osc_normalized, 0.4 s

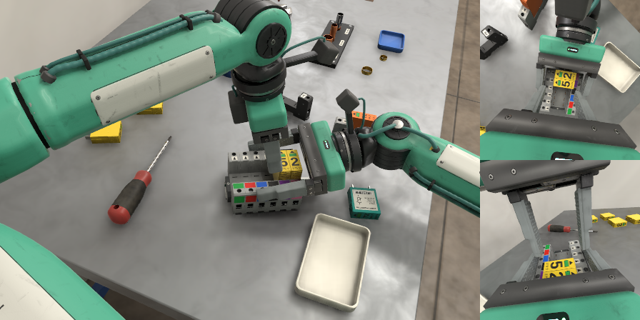R 497 391 56, -42 88 -22, 90 43 0, 90. L 509 380 94, 9 -19 -98, -91 -42 0, 58. Camera 74 300 544, 65 19 -74, 32 -95 4

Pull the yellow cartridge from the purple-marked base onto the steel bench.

[0.000, 0.000, 0.000, 0.000, 0.000, 0.000, -0.08, -0.006, -0.064, -0.124, -0.171, -0.080, 0.013, -0.05]
